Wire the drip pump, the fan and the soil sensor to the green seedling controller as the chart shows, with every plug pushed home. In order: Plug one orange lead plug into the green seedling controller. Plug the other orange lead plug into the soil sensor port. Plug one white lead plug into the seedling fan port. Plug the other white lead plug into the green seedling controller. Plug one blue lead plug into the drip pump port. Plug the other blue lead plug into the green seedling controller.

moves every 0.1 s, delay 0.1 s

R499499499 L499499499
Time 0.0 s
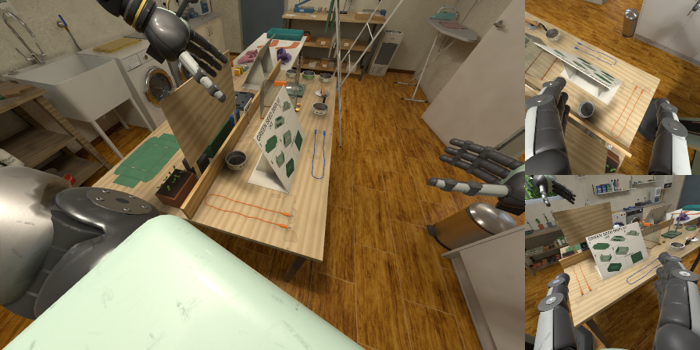C551 R601572314432521570572507569126t500425645i523574647m500574647r477574647e629590199 L473543358565574516519505402126t500576645i523426647m500426647r477426647e388492272

Li500498499r500498499
Li500490495r500490495
Li500486493r500486493
Li500480489r500480489
Li500485491r500485491
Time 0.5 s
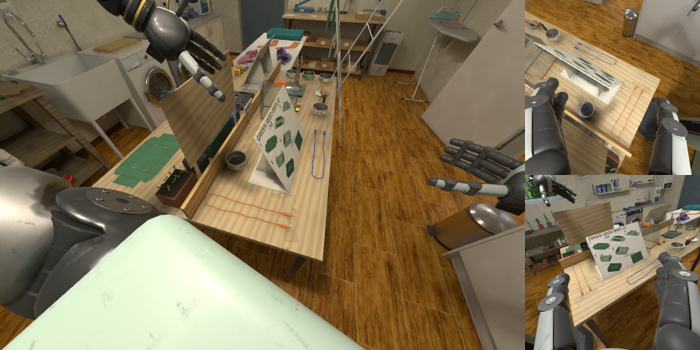C551 R600572314432522570572507569126t500425645i523574647m500574647r477574647e629590199 L473543358565574516519505402126t500576645i523415641m500426647r477415641e388492272

Li500487491r500487491
Li500491493r500491493
hold
hold
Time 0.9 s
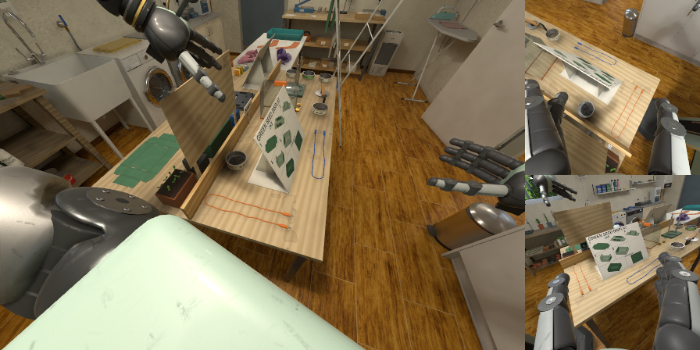C551 R600572314432521570572507569126t500425645i523574647m500574647r477574647e629590199 L473543358565574516519505402126t500576645i523398630m500426647r477398630e388492272

Ri500503499r500503499
Ri500511495r500511495
Ri500517491r500517491
Ri500519489r500519489
Ri500516489r500516489
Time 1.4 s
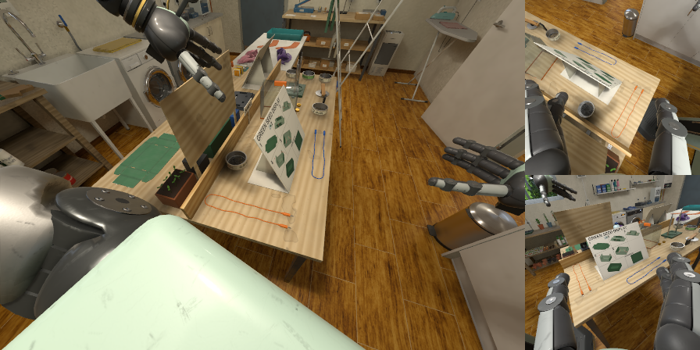C551 R600572314432521570572507569126t500425645i523586641m500574647r477586641e629590199 L473543358565574516519505402126t500576645i523398630m500426647r477398630e388492272

Ri500512491r500512491
Ri500508493r500508493
Ri500505496r500505496
hold
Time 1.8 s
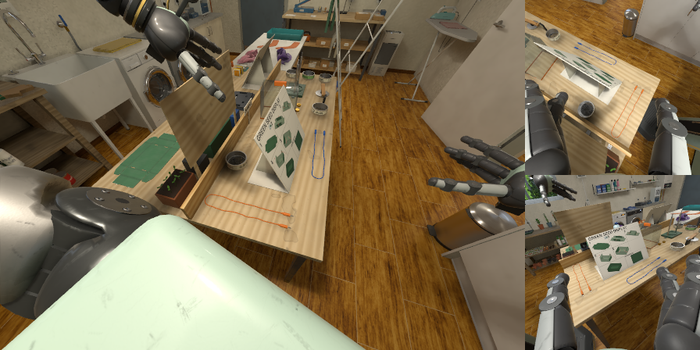C551 R600572314432522570572507569126t500424645i523601630m500574647r477601630e629590199 L473543358565574516519505402126t500576645i523398630m500426647r477398630e388492272

R500498499t500504500m500496500 L500498499t500496500m500504500
R500496499t500507500m500493500 L500496499t500493500m500507500e498503503
R499495499t500510500m500491500 L499496499t500490500m500510500e497504503
R499497499t500511500m500490500 L499497498t500490500m500510500e498502502
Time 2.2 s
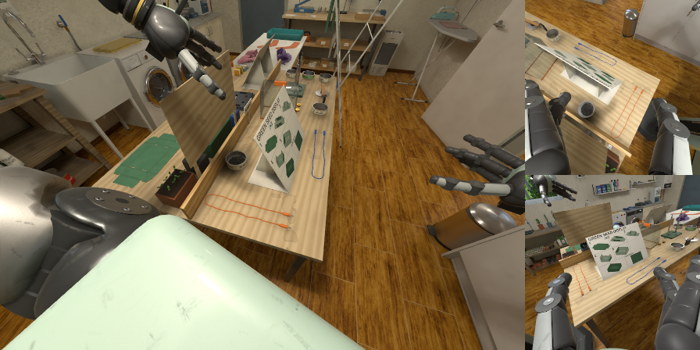C551 R601571314432521570572507569121t500430645i523603629m500568647r477603629e629590200 L473542359565574516519505402121t500570645i523398630m500432647r477398630e388492273

Rt500509500m500490500 Lt500491500m500510500
Rt500508499m500489499 Lt500492500m500510500
Rt500506499m500489499 Lt500494500m500511500
Rt500506500m500489500 Lt500494499m500511500
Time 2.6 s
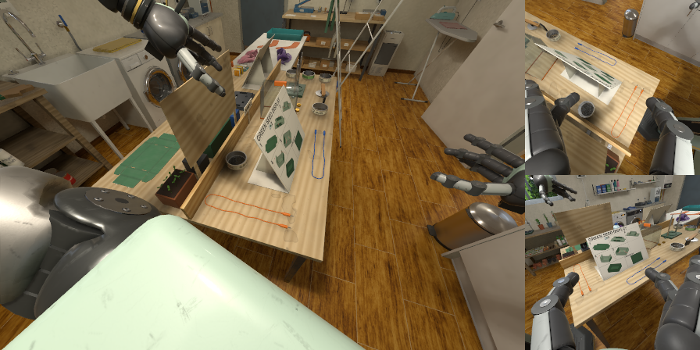C551 R601571314432522570572507569097t500441645i523603629m500555647r477603629e629590200 L473542358565574516519505402097t500560646i523398630m500445647r477398630e388493273

R499499498t500507500m500490498 Lt500494499m500511498
Rt500508500m500489494 Lt500493499m500511493
Rt500509500m500489489 L499499498t500492500m500511489
Rt500509498m500490486 Lt500491499m500510486
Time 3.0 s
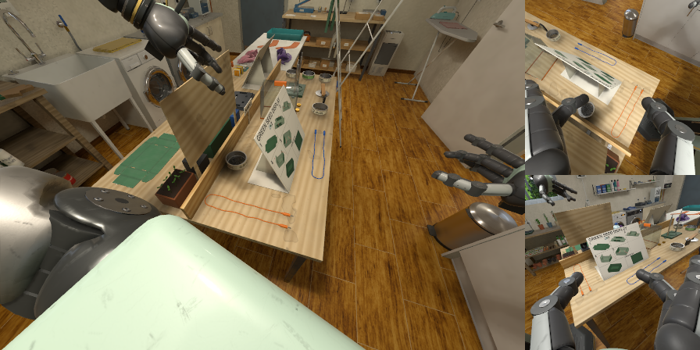C551 R600571314432522570572507569075t500448645i523603629m500540642r477603629e629590199 L473542358565574516519505402075t500553645i523398630m500460642r477398630e388493273

Rt500509495m500490490 Lt500491496m500510490
Rt500509492m500490495 L499499499t500491493m500510495
Rt500509490m500490499 Lt500491490m500510499
Rt500509488m500489500 Lt500490487m500511500
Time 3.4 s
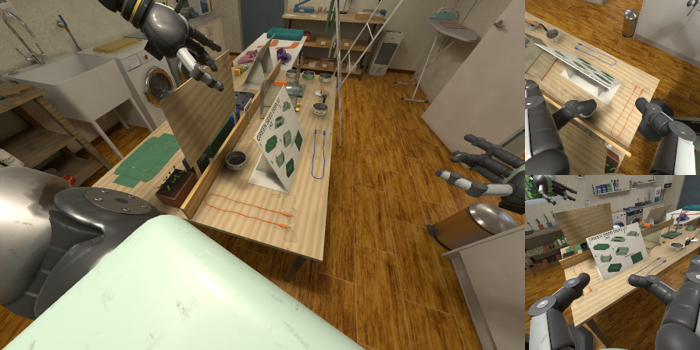C551 R600571314432522570572507569051t500459640i523603629m500527631r477603629e629590200 L473542358565574516519505402052t500542641i523398630m500472631r477398630e387493273

Rt500509491m500495500 Lt500490490m500505500
R499498498t500508495m500496500 Lt500491494m500504499
R499494498t500507498e500496501 L499495499t500493498e500496501
R500490499t500506500e500490501 L499489499t500494500m500502500e500490501
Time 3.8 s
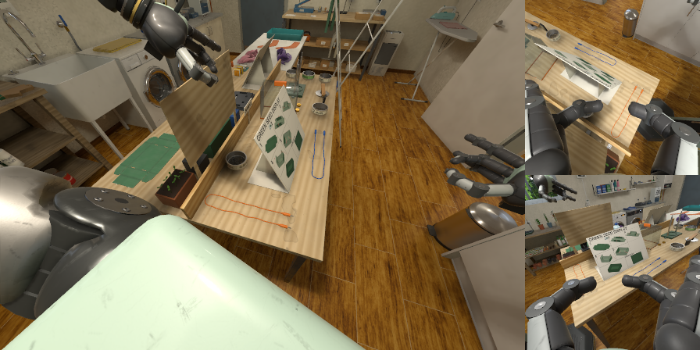C551 R600571313432522570572507569032t500470629i523603629m500520631r477603629e629590199 L473542358565574516519505402032t500530628i523398630m500480631r477398630e387493273

R500484499t500507501e500484501 L500484499t500494501e501484502
R499479499e500480501 L500480498t500494500e501480501
R499475499t500505500e501478502 L499475498t500495500e501478501
R499475499t500500499m500498499e501478502 L499474499t500500499i500499499m500502499r500499499e501478501
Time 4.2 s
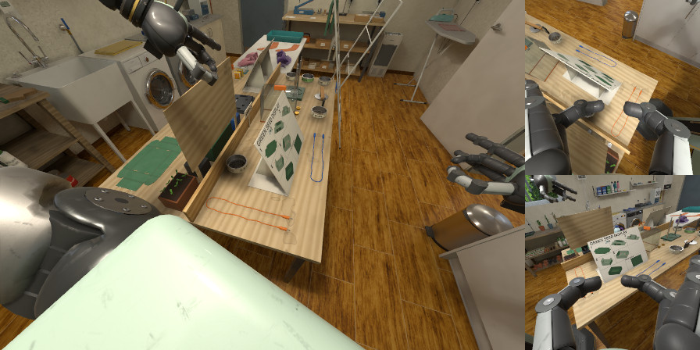C551 R600570314432521570572507569025t500477629i523603629m500519631r477603629e629590200 L473541358565574516519505402024t500523629i523398630m500481631r477398630e388494272

R500476499t500502498i500497503m500493497r500497503e501478502 L500476499t500498498i500501500m500506497r500501501e501478502
R500479499t500505497i500494505m500489495r500494505e500479501 L500480499t500495498i500504503m500510495r500504503e500479502
R499478499t500502501i500500499m500502501r500500499e500479501 L499479499t500498501i500498498m500498501r500498498e500479501
R499479499t500502500i500501499m500502501r500501499e500479500 L499479499t500499500m500498501r500498498e500479501
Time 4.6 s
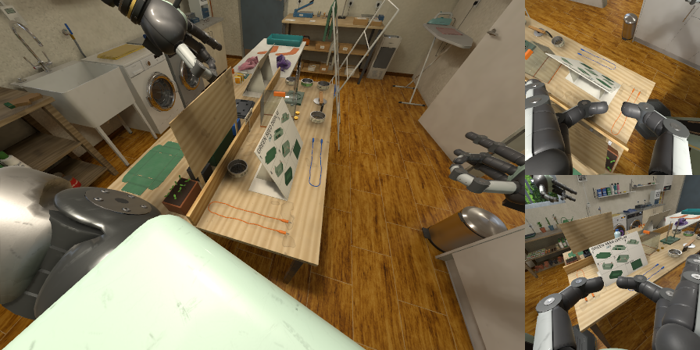C551 R601570314432522570572507569014t500480627i523599632m500511628r477599632e630590200 L473540358565574516519505402014t500520627i523404635m500488627r477401632e388494272

R499478499t500499502i500504497m500507503r500504497e500479500 L499478499t500501501i500495496m500494503r500496497e501479501
R499480498e500481501 L499480498i500496496e500480502
R500479498t500499500e500480501 L500480499i500496496e500479502
R500479499e500479501 L500479499e501478502
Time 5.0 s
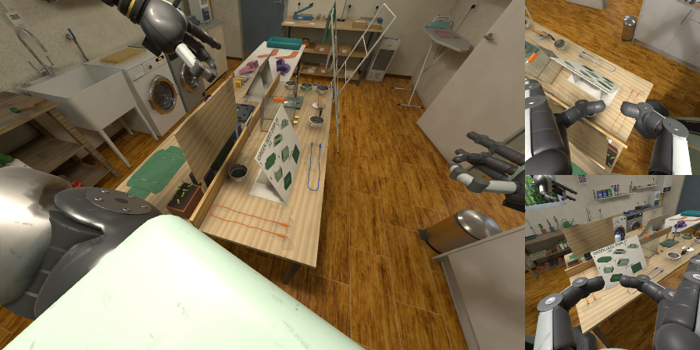C551 R600569313432522570572507569020t500480629i523603629m500518630r477603629e630590200 L473540358565574516519505402020t500520628i523401632m500483630r477398629e388494272

R499479499e500479501 L499478499i500498498e501479501
R499479499e500480501 L499479498e500480501
R499478499e500479501 L499479498e500480501
R499478499e500479501 L499479499e501479502
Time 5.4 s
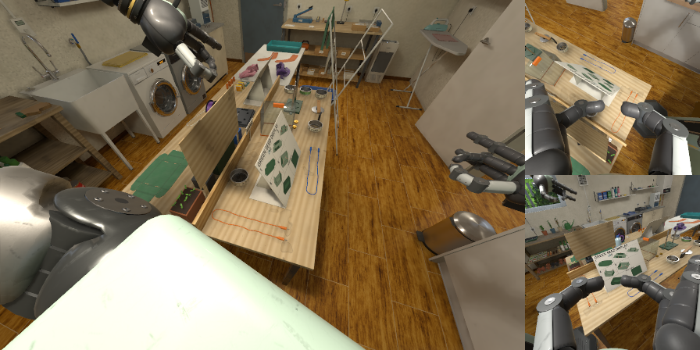C551 R600569313432522570572507569021t500480629i523603629m500518631r477603629e630590200 L473540358565574516519505402021t500520628i523402633m500482631r477398630e388494272

R500480499e500480501 L499479499i500497498e501479502
R500480499e500480501 L500480499e501480502
R499479499e500480501 L500480499i500496496e500480502
R499483498e499482499 L499483499i500497497e500480502
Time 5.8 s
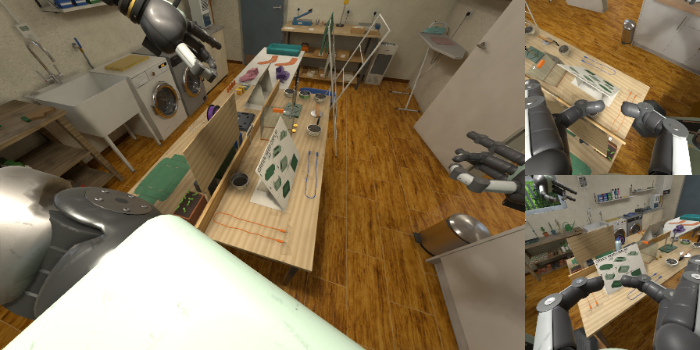C551 R600569314432521570572507569021t500480629i523603629m500518631r477603629e630590200 L473540358565574516519505402021t500521629i523400632m500482631r477398630e388493272

R499488498e499485498 L499488498e500483502
Re499491499 L499494498e500490502
hold
R500499499
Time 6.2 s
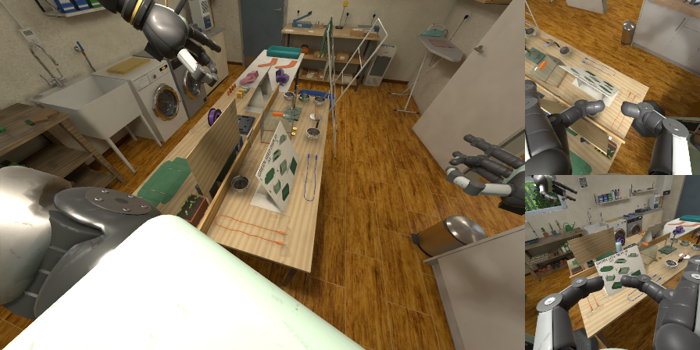C551 R600572313432522570572507569021t500480629i523603629m500518631r477603629e629590199 L473542358565574516519505402021t500521629i523398629m500482631r477398630e387493273

hold
hold
hold
B499504497
B498514491
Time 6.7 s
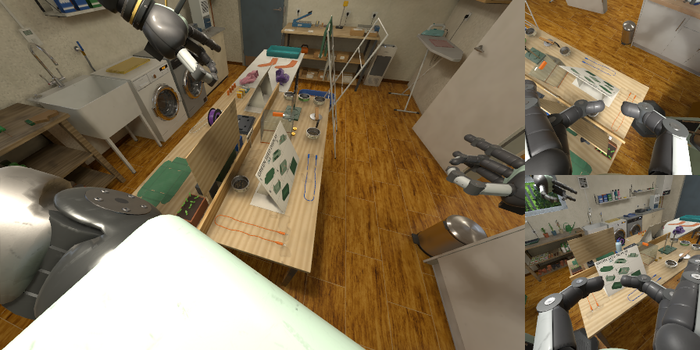C551 R600571313432521570572507569021t500480629i523603629m500518631r477603629e629590199 L473542358565574516519505402021t500521629i523398629m500482631r477398630e387493272

L498499499 B497526484
B496538476
B496548471
B495555467
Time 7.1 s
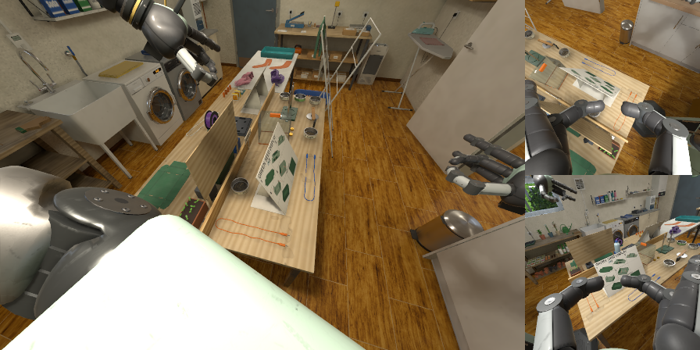C551 R600572314432521570572507569021t500480629i523603629m500518631r477603629e627590201 L472541358565574516519505402021t500521629i523398629m500482631r477398630e385493274

B495559463
B495561461
B495559463
B495553467
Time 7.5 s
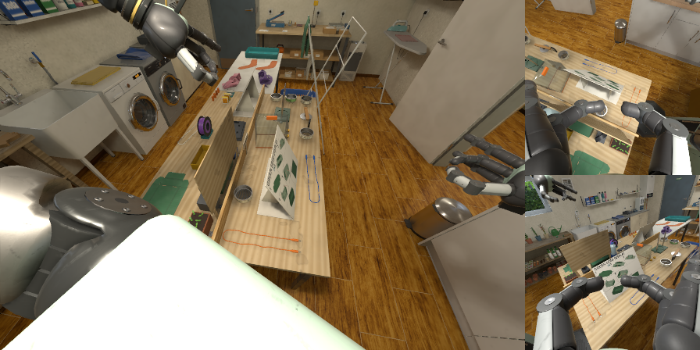C551 R601571313432522570572506569021t500480629i523603629m500518631r477603629e630590199 L473542358565574516519505402021t500521629i523398629m500482631r477398630e388493273

B495546471
B496538476
B497527483
B499514491
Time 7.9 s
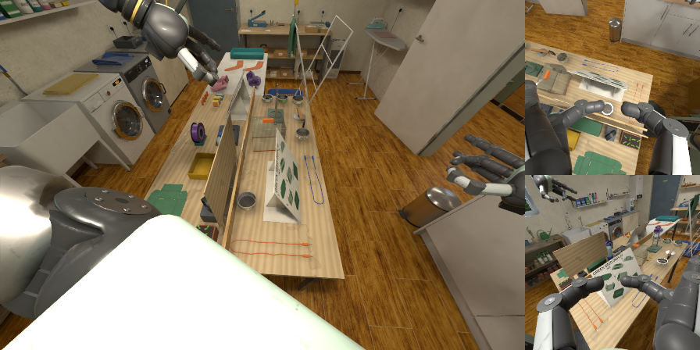C551 R601571313432522570572507569021t500480629i523603629m500518631r477603629e631590199 L473542358566574516519504402021t500521629i523398629m500482631r477398630e389493272

hold
hold
hold
hold
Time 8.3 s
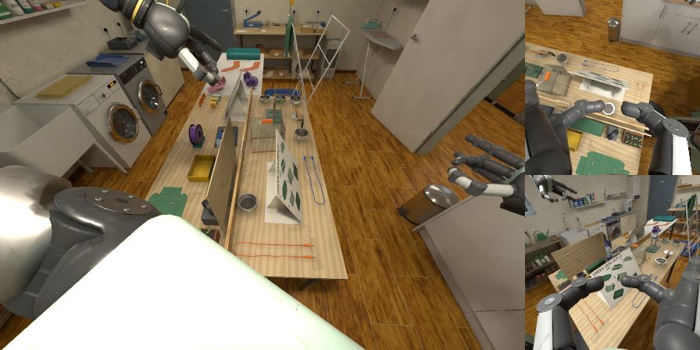C551 R601571313432521570572507569021t500480629i523603629m500518631r477603629e630589199 L473542358565574516519505402021t500521629i523398629m500482631r477398630e388493272

hold
hold
hold
hold
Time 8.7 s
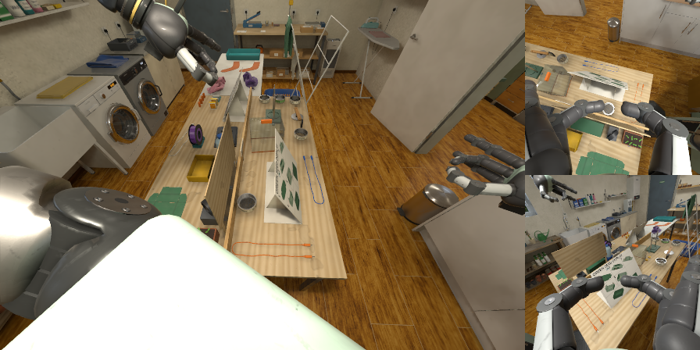C551 R600571313432522570572507569021t500480629i523603629m500518631r477603629e629590199 L473542358565574516519505402021t500521629i523398629m500482631r477398630e388493272

hold
hold
L499499499500499500500
L498501500498498499500
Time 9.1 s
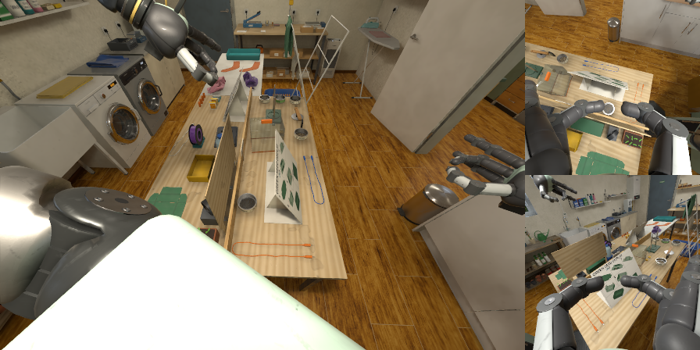C551 R600571313432521570572507569021t500480629i523603629m500518631r477603629e629590199 L473542358565574516519505402021t500521629i523398629m500482631r477398630e387493273

L497502501496496497500
L496504502494494496500
L496505503493491495500
L497507505491489493500e487517510
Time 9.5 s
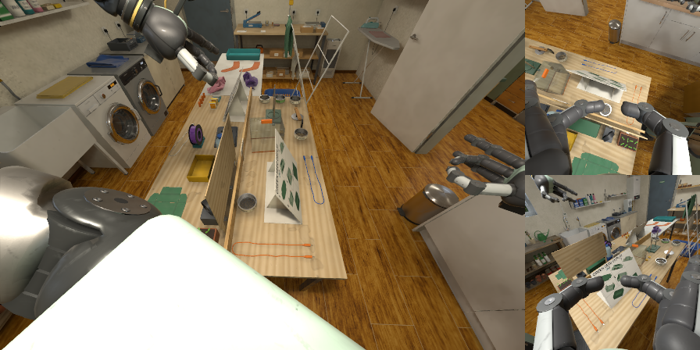C551 R600571313432521570572507569021t500480629i523603629m500518631r477603629e629590199 L472543359567573516524499403021t500521629i523398629m500482631r477398630e386495274

L497509505488488492500e485522513
L497512506486487492500e487523515
L499514506483486491500e487525516
L502516506481485490500e486528518
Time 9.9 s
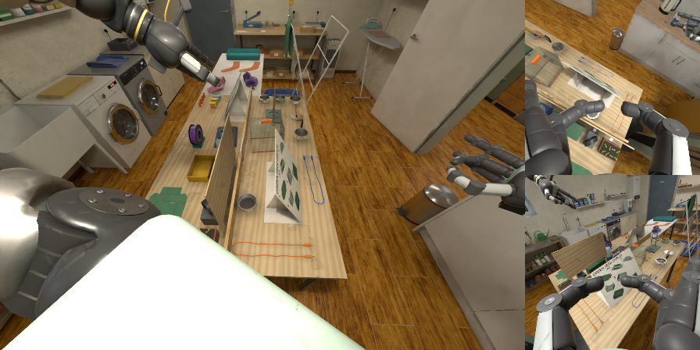C551 R600571313432522570572507569021t500480629i523603629m500518631r477603629e629590199 L471547362572568516540479411021t500521629i523398629m500482631r477398630e380503278

L504519505479484490500e488530520
L508521504476484490500e489533523
L512523504475484491500e493535527
L517525503473485491500e495537529
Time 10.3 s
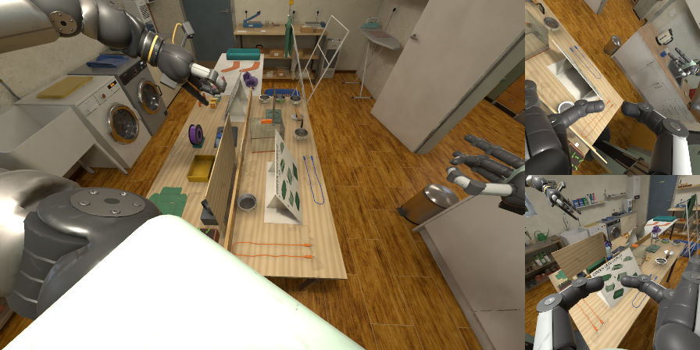C551 R600571313432522570572507569021t500480629i523603629m500518631r477603629e629590199 L473555365579561513553446435021t500521629i523398629m500482631r477398630e374517286

L523526500471486492500e499537532
L529528498469486493500e504538535
L533528495469488495500e508537536
L538528491468489497500e513538539
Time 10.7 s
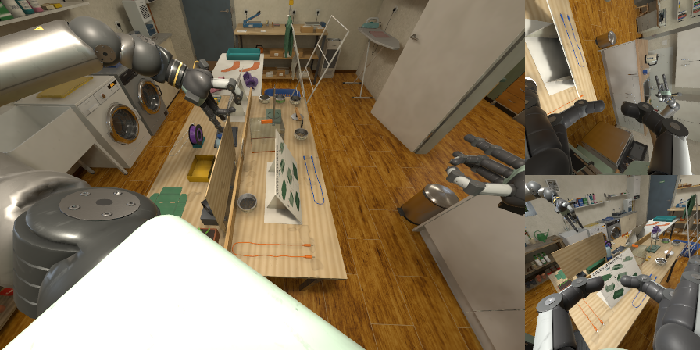C551 R601571313432522570572507569021t500480629i523603629m500518631r477603629e629590199 L483567366584555505554419478021t500521629i523398629m500482631r477398630e374533299

L542526487468489499500e518535539
L544525483468490501500e522533539
L547525478468492504500e528532541
L549524474470493506500e533528540
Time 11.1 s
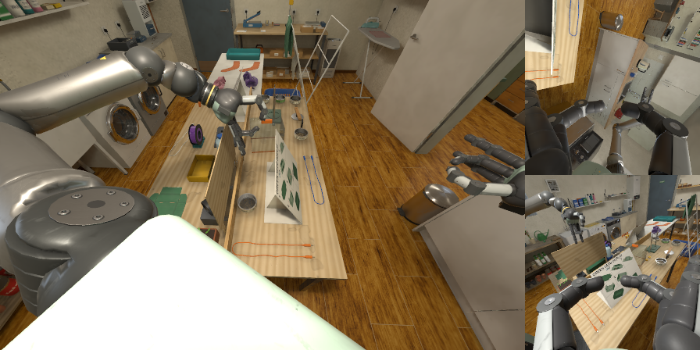C551 R600571313432522570572507569021t500480629i523603629m500518631r477603629e629590199 L501579361585552492552419527021t500521629i523398629m500482631r477398630e381548315

L549521471472493509500e538522540
L547519467473494511500e541517537
L545518464476494513500e544513534
L542517462478494515500e547509532
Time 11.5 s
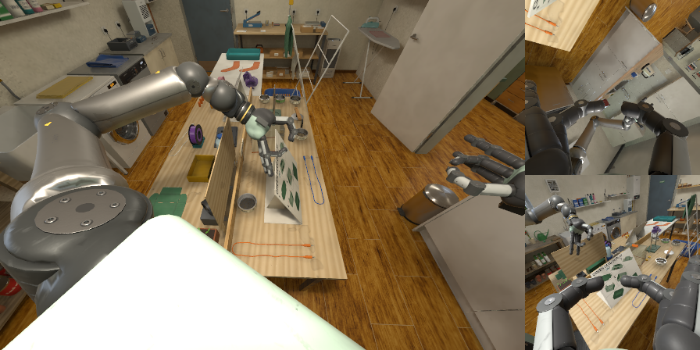C551 R600571313432522570572507569021t500480629i523603629m500518631r477603629e629590199 L522589348580556476556447563021t500521629i523398629m500482631r477398630e396558332

L538516461481494516500e550506530
L534516462484494517500e551502526
L529515462487494518500e551498522
L525515463490493518500e551494519
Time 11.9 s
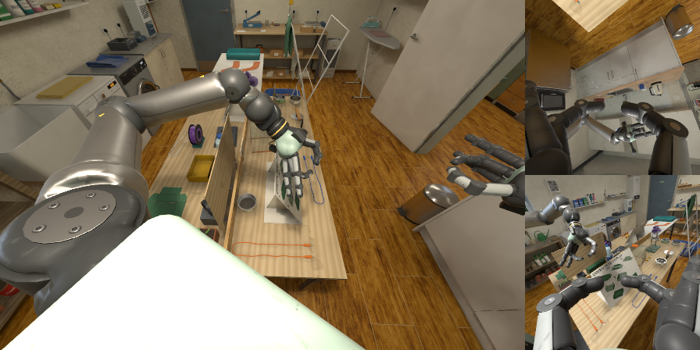C551 R600571313432522570572507569021t500480629i523603629m500518631r477603629e629589199 L539597332568565465558482579021t500521629i523398629m500482631r477398630e416560344

L520514466493493517500e547492514
L516513469496493517500e547489511
L512513472498493516500e544486508
L509512475499492515500e541487505
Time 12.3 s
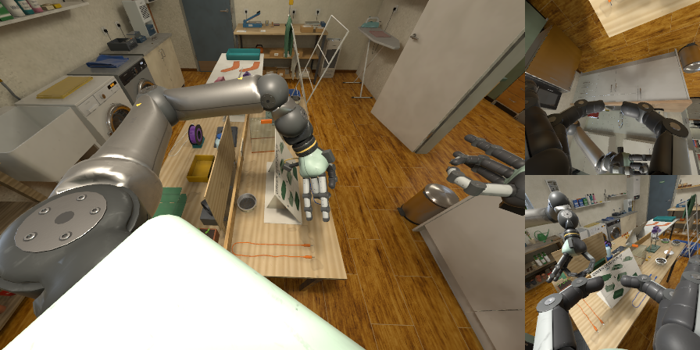C551 R600571313432521570572507569021t500480629i523603629m500518631r477603629e629590199 L549604317552577463551507586021t500521629i523398629m500482631r477398630e437557351

L507511478501492513500e539488504
L505511482502493512500e536488501
L503509486503494510500e531487499
L502507488503494509500e528489499
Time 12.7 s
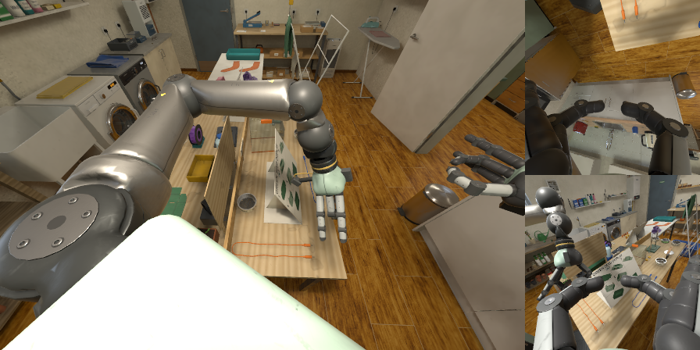C551 R600571313432521570572507569021t500480629i523603629m500518631r477603629e629590199 L552610308539586469538515591021t500521629i523398629m500482631r477398630e453552352

L500507490503494507500e523491497
L500506492503495506500e520490497
L499504495503496504500
L499502497503497503500
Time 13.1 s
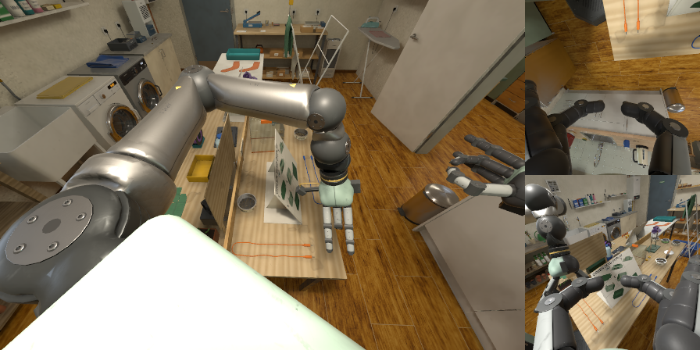C551 R600571313432521570572507569021t500480629i523603629m500518631r477603629e628590199 L553614303532592476528515595021t500521629i523398629m500482631r477398630e464547351

L499501497502498502500
hold
L498500499
hold
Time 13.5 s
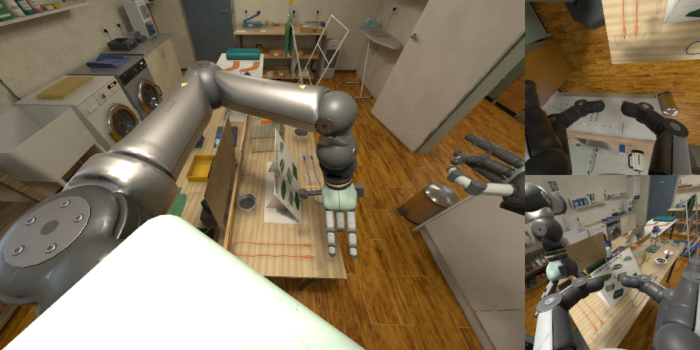C551 R600571313432521570572507569021t500480629i523603629m500518631r477603629e629589199 L553614303529593480525513596021t500521629i523398629m500482631r477398630e467545350

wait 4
L498499500
L497499500
hold
hold
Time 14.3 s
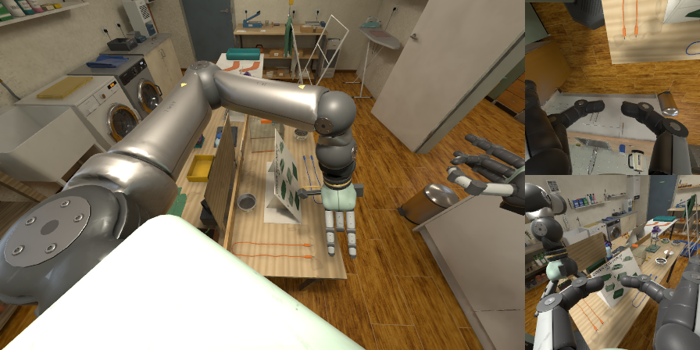C551 R600571313432521570572507569021t500480629i523603629m500518631r477603629e629589199 L553614303529593480525513596021t500521629i523398629m500482631r477398630e467545350

hold
L498506500500500501500
L497514502501499502500
L496525504501498503500
L494535505502497504500
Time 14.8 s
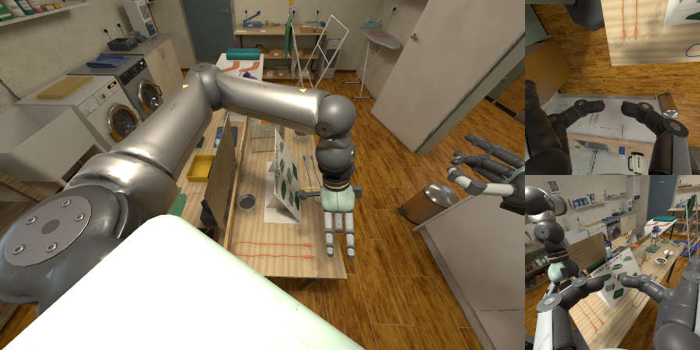C551 R600571313432521570572507569021t500480629i523603629m500518631r477603629e629589199 L553618303528594480524513596021t500521629i523398629m500482631r477398630e468547350

L493545506503497506500
L493551507503497507500e513521496
Re500499502 L493555507503496507500e513523496
L492555507503495507500e512525495
